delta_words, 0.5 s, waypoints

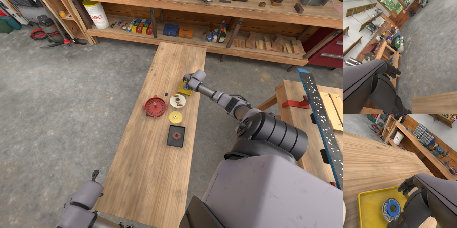R 132 785 634, 0 100 0, -38 0 93, 75, tips 15 4 124, 25 94 125, 5 94 125, -11 40 66, -27 37 59. L -406 672 -144, -4 97 -23, 97 9 21, 96, tips 15 12 123, 26 -105 124, 5 -106 125, -16 -106 122, -40 -102 103. Base. Camera 831, 0 91 41, 100 0 0

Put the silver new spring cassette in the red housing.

R left 1 down 14 close 18t500509500i500493501m500493500r500500499l500500500 L right 0t500500500
